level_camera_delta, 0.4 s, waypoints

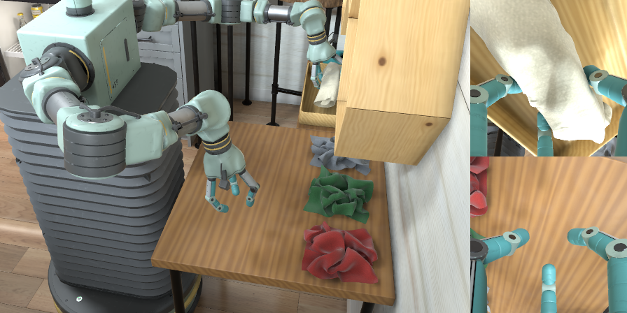R 3 735 779, 25 97 -5, -86 25 44, 50, tips 0 -33 146, 29 16 146, -28 17 147. L 318 773 1411, 32 95 -6, 92 -32 -22, 63, tips 0 49 147, 26 -22 145, -27 -22 145. Base. Camera 846, 0 62 79, 100 0 0

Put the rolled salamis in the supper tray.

R500501500500499500501t500499500i500500500m499499500 L500501500497497500486t500482497i495509498m506511497
